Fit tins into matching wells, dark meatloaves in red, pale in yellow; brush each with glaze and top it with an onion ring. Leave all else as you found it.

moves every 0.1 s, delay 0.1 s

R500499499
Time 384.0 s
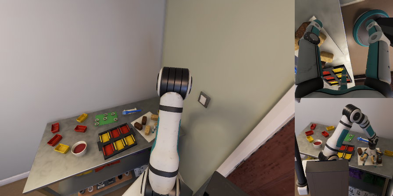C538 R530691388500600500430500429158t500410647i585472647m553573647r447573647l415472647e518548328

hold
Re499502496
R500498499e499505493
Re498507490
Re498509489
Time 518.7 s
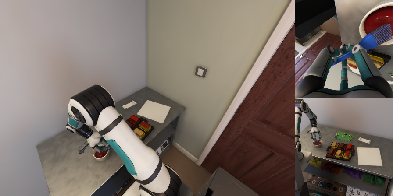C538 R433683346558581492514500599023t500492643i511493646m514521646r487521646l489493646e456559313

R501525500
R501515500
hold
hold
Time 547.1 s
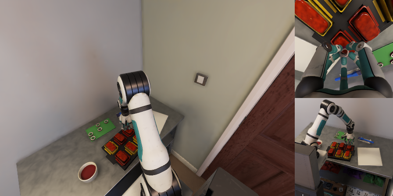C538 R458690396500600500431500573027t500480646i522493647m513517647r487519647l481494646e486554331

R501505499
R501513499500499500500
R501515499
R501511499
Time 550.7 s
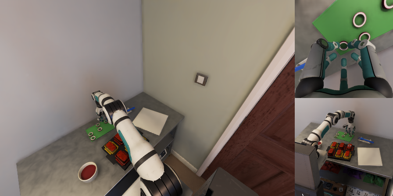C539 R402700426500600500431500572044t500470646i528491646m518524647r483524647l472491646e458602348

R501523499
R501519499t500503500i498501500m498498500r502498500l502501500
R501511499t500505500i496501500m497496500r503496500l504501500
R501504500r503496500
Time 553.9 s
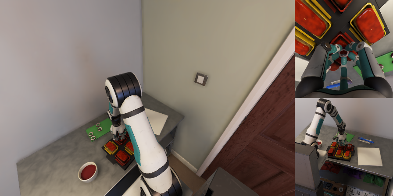C538 R444697378500600500431500572025t500479646i520493645m512516645r489516645l480493645e478553326

Rt500493500i506498501m504506501r495506501l494499501
Rt500492500i508497501m505508501r494508501l492498501
R501498500t500492501i507498501m505507501r494507501l493498501
R501495500t500496501m503504501r497504501
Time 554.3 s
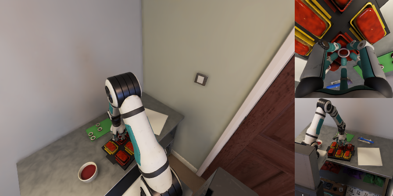C538 R444697378500600500431500572041t500471646i527491646m516523646r483523646l473491646e478553326

R499489500
R494481503
R485478508
R472483515
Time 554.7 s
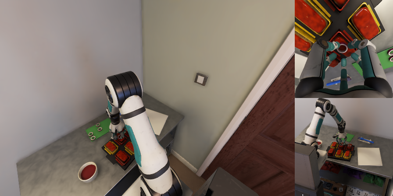C538 R441690380500600501431499572045t500469647i529491646m518524647r482524647l471491647e478551324

R462491520
R457496522
R457498522
R457499522
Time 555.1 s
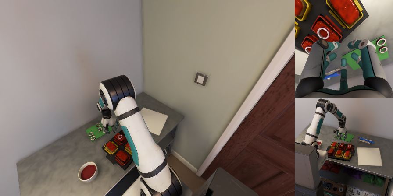C538 R423687389500600500431500572045t500469647i529491646m518524647r482524647l471491647e470558328

R457499522
R457499522
R458502522
R461510521
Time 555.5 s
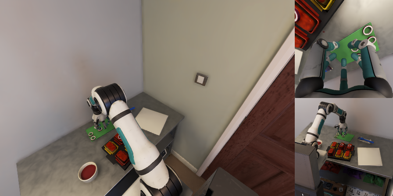C538 R403688399500600500431500572045t500469647i529491646m518524647r482524647l471491647e460571334

R468518517
R482522509
R494519503
R500510501
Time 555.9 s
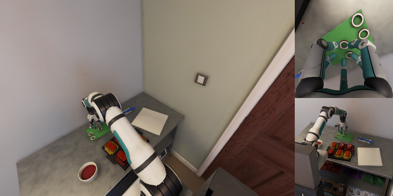C539 R394697404500600500431500572045t500469647i529491646m518524647r482524647l471491647e455584338

R501504500
hold
hold
hold
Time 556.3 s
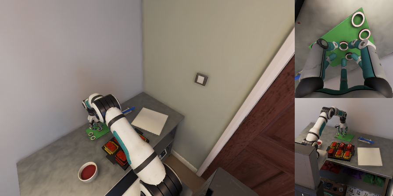C539 R394698404500600500431500572045t500469647i529491646m518524647r482524647l471491647e454585338

R502502500
R502512501
R502521501
R501523501
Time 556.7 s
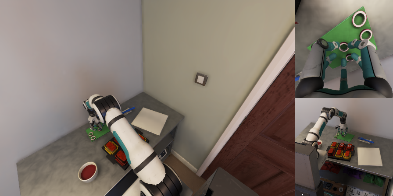C539 R394703404500600500431500572045t500469647i529491646m518524647r482524647l471491647e453588339

R501518501t500504500i498500501m498497500r502497500l503501500
R501511500t500506500i496501501m497496500r504495500l505502500
R501504499i496501500m497495500
Rt500505500i494502500m497495500r504495500l505502500
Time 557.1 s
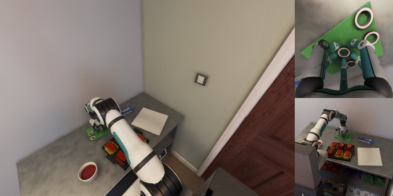C538 R394708405500600500431500572036t500474647i527491647m515521647r485521647l475492647e453592340

R502502500t500502499i497501499m498498499r502498499l502501499
Rt500504498i493503497m497496497r504495497l505501497
Rt500504498m497496498r504495497l505501498
R502498500
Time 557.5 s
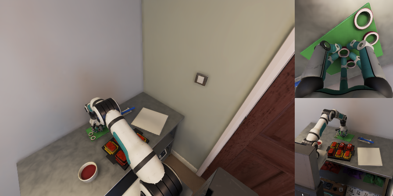C538 R394709404500600500431500572027t500478645i522493645m513517645r487517645l479493645e453592340

R502487500
R502474499
R503461497
R507456492
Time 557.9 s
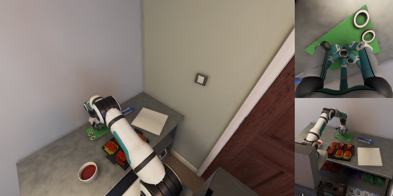C539 R395699404500600501431499572025t500479645i521493645m512516645r488516645l480494645e455585338

R517464480
R526477469
R532488463
R533496461
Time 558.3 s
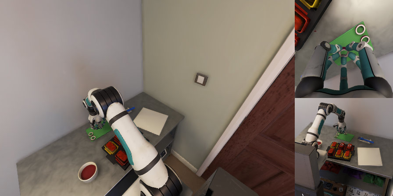C538 R404688392499600501431499572025t500479645i521493645m512516645r488516645l480494645e461567330

R533499461
R533500461
R534499461
R533499461
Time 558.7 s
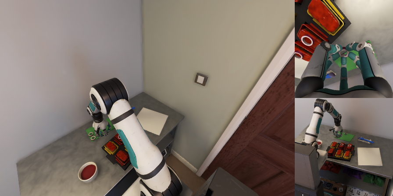C538 R418688375499600501431499572025t500479645i521493645m512516645r488516645l480494645e469554321

R531501463
R527505469
R519513478
R512519487
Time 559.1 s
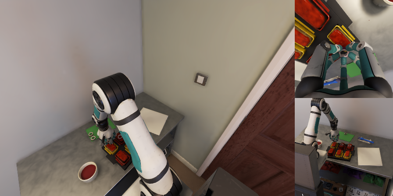C538 R429691362499600501431499572025t500479645i521493645m512516645r488516645l480494645e473548316

R506517494
R502511499
R501505500
hold
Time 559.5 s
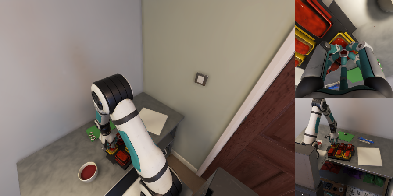C538 R431697360500600500431500572025t500479645i521493645m512516645r488516645l480494645e471551318

hold
Rt500501500
Rt500499500i499500500m500500499r500501500l500499500
R501500500t500496501i503499501m502504500r497504501l496498501
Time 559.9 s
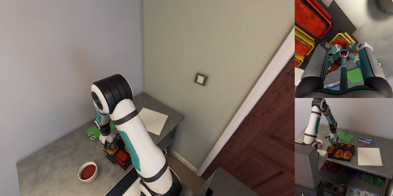C538 R431697361500600500431500572025t500479646i521493645m512516645r488516645l480494645e471551318

Rt500492501i507498502m505507501r495508502l492497501
Rt500492501i508498501m505507501r495508501l492497501
R501497499t500493501i506498501
R501493500t500495500r498503500
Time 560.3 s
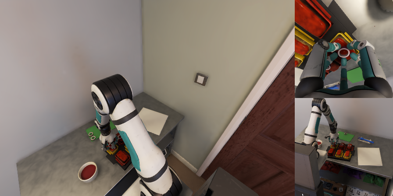C538 R431696360500600500431500572042t500471647i528491646m517523646r483523646l472491646e471550318

R497486502t500498500l499500500
R491478505t500501500
R478479511t500501500
R465486519
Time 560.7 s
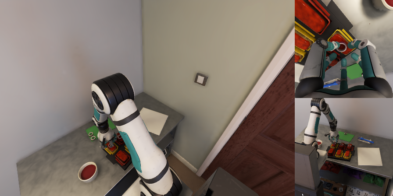C538 R425689363500600501431499572044t500470647i529491646m518524646r482524646l471491646e472549316

R457494523
R454498524
R454499524
R455499523
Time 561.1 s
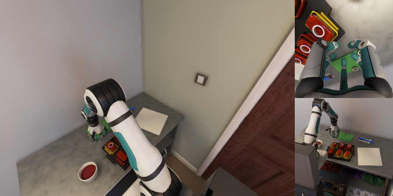C538 R406688373500600500431500572044t500470646i529491646m518524646r482525646l471491646e462558321

R457504522
R460511521
R471519515
R486523508
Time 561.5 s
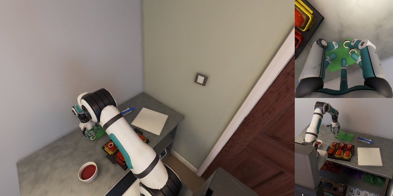C538 R388693382501600500431500572044t500470646i529491646m518524646r482525646l471491646e453572327

R497517503
R501507500
R502501500
R501500500
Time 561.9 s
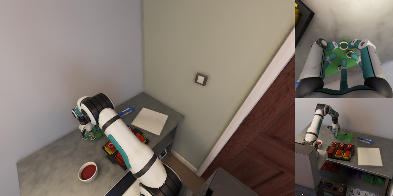C538 R387698382500600500431500572044t500470646i529491646m518524646r482525646l471491646e451576328

hold
hold
R502499500
R502506500
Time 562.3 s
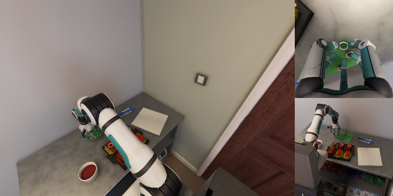C538 R387698382500600500431500572044t500470646i529491646m518524646r482525646l471491646e451576328

R502516501
R501522501499500500500
R501523501
R501516500t500504500i496501500m498497500r502497500l504501500
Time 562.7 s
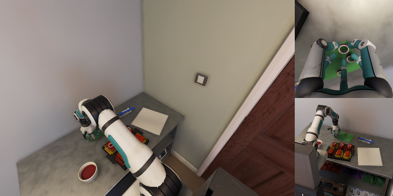C538 R387707383500600499431501572044t500470646i529491646m518524646r482525646l471491646e449582330

R502508500t500505500m497497500r502496500
Ri495501500m497497500r502496500l504501500
Rt500505500i495502500m497497500r503496500l504502500
R501501499i499500500m498496500r503496500l505502500
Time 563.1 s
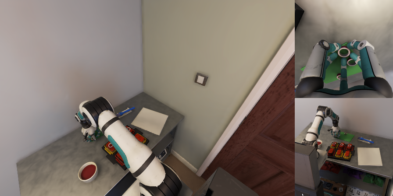C538 R387708383500600500431500572035t500475646i526492647m515521646r485521646l474491647e448583331

Rt500501499i497501498m499499499r501499499l502501499
Rt500503499i493502497m497496498r503496498l506502498
R501492499
R502479500
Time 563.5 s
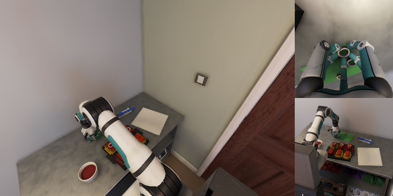C538 R387708383500600500431500572028t500478646i522493646m513518645r487517645l478493646e449582330

R505463498
R510453495
R522459487
R537475478
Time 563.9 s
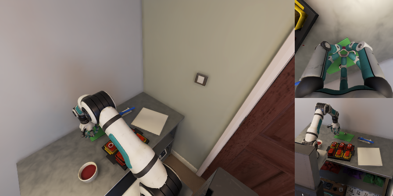C538 R392691380500600500431500572026t500479646i520493645m512517645r488517645l480493645e455569325

R546489473
R548496472
R549499471
R549499471
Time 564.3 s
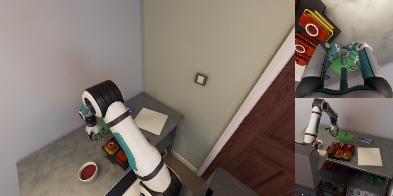C538 R412688368499600500431500572026t500479646i520493645m512517645r488517645l480493645e466554318

R549499471
R549499471
R548499471
R548499471
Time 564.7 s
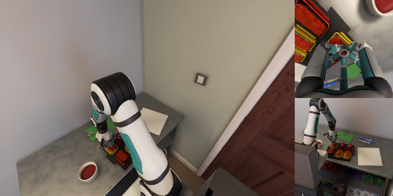C538 R433688355499600500431500572026t500479646i520493645m512517645r488517645l480493645e477545311

R548500472
R546501473
R537507478
R525516485
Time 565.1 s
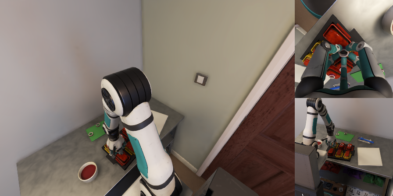C538 R451690344499600500431500572026t500479646i520493645m512517645r488517645l480493645e485539305

R514520492
R506517497
R501509500
hold
